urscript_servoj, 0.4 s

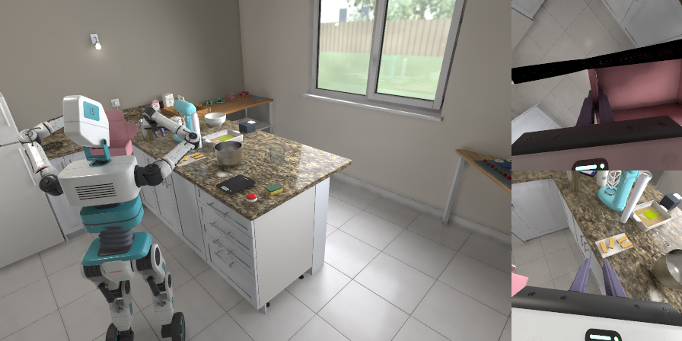R joints 108 43 -70 100 -106 97 -126, 569 -207 319, 65 0 -76, 0 -100 0, 30. L joints 132 32 -107 83 122 -103 49, 459 189 279, 1 5 -100, 0 -100 -5, 9. Torso joints 374. Base. Camera -1381 -612 975, 89 -10 -45, -13 -99 -5
servoj([1.8774, 0.7443, -1.2174, 1.7507, -1.8415, 1.6930, -2.2026]) # right
rq_move(195) # right
servoj([2.3098, 0.5523, -1.8638, 1.4528, 2.1349, -1.7962, 0.8622]) # left
rq_move(237) # left
set_torso([0.374])
set_base([0.000, 0.000, 0.0000])

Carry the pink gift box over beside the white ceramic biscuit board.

servoj([1.8758, 0.7491, -1.2167, 1.7516, -1.8408, 1.6913, -2.2059]) # right
servoj([2.3078, 0.5474, -1.8625, 1.4476, 2.1360, -1.7955, 0.8627]) # left
rq_move(239) # left
set_base([0.030, -0.002, -0.1131])
